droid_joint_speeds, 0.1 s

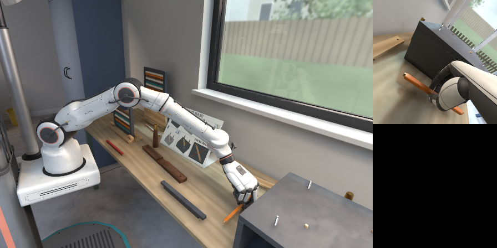R joints 33 54 69 -62 42 71, 681 -513 820, 2 -7 -100, 22 -97 7, 7, tips 22 53 176, 33 82 177, 9 82 177, -14 59 80, -31 59 73. Torso joints 499. Base. Camera 71 -948 1461, 52 77 -38, 84 -54 5

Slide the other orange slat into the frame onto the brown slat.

[-0.23, -0.54, 0.64, -0.16, 0.10, 0.29, 1.00, -0.011, -0.011, 0.005, 0.000, 0.000, 0.000, 0.003, 0.010, 0.005, 0.002, 0.010, -0.004, 0.000, 0.000, 0.000, 0.000, 0.000, 0.000, 0.00]
